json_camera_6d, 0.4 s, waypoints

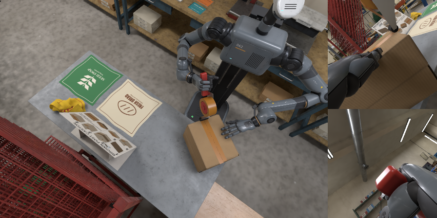R 278 -143 1023, 98 8 -18, -19 63 -76, 12, tips 19 6 123, 24 34 75, 6 34 76, -12 29 73. L 433 135 1217, -35 49 80, 88 -13 46, 29, tips 58 -103 73, 33 -143 96, 6 -154 101, -22 -144 98. Base. Camera 1299, 7 -42 -91
{"right": {"position": [0.278, -0.143, 1.023], "rotation": [-0.052, -0.776, -0.628, -0.189, 0.626, -0.757], "gripper": 0.012, "thumb": [0.019, 0.006, 0.123], "index": [0.024, 0.034, 0.075], "middle": [0.006, 0.034, 0.076], "ring": [-0.012, 0.029, 0.073]}, "left": {"position": [0.433, 0.135, 1.217], "rotation": [-0.332, -0.863, 0.380, 0.877, -0.134, 0.461], "gripper": 0.029, "thumb": [0.058, -0.103, 0.073], "index": [0.033, -0.143, 0.096], "middle": [0.006, -0.154, 0.101], "ring": [-0.022, -0.144, 0.098]}, "base": [0.000, 0.000, 0.000]}

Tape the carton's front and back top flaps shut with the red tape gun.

{"right": {"position": [0.268, -0.157, 1.044], "rotation": [-0.089, -0.845, -0.527, -0.201, 0.534, -0.821], "gripper": 0.011, "thumb": [0.019, 0.006, 0.123], "index": [0.024, 0.034, 0.072], "middle": [0.006, 0.034, 0.072], "ring": [-0.012, 0.029, 0.069]}, "left": {"position": [0.434, 0.137, 1.223], "rotation": [-0.331, -0.867, 0.373, 0.887, -0.151, 0.436], "gripper": 0.026, "thumb": [0.058, -0.103, 0.073], "index": [0.033, -0.143, 0.095], "middle": [0.006, -0.147, 0.107], "ring": [-0.022, -0.144, 0.095]}, "base": [0.000, 0.000, 0.000]}
